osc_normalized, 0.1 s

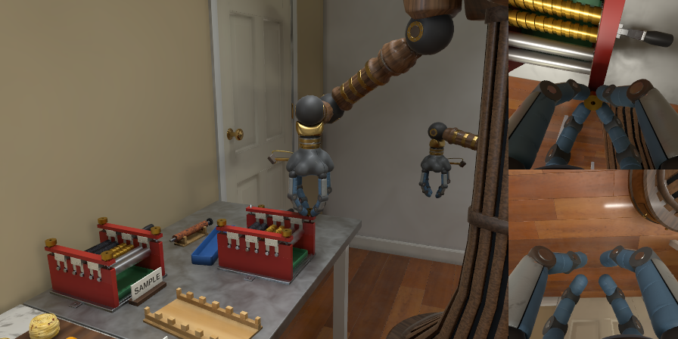R 421 -357 725, 0 -1 -100, 32 95 -1, 31, tips 0 -25 178, 26 0 179, 0 26 178, -26 0 179. L 205 579 908, 0 0 -100, 99 -10 0, 19, tips 0 20 178, 20 0 178, 0 -20 178, -19 0 178. Base. Camera -685 1362 1309, 81 -54 -23, -56 -83 -3

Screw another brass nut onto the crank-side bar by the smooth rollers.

[0.000, 0.000, 0.000, 0.000, 0.000, 0.000, 0.68, 0.000, 0.000, 0.000, 0.000, 0.000, 0.000, 0.000, 0.000, 0.000, 0.000, 0.000, 0.000, 0.000, 0.000, 0.000, 0.001, -0.004, -0.313, 0.95, 0.000, 0.000, 0.000, 0.000, 0.000, 0.000, 0.000, 0.000, 0.000, 0.000, 0.000, 0.000, 0.000, 0.000, 0.000]
